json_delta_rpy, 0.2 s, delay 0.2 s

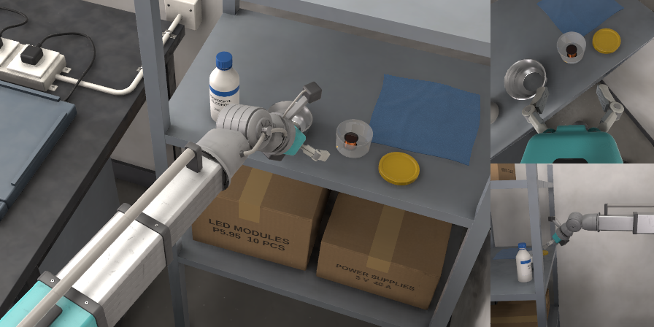R 454 -757 83, 15 -74 -66, -98 -19 0, 70. Camera -289 -269 1045, 59 -28 -76, -43 -90 1

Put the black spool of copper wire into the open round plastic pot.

{}
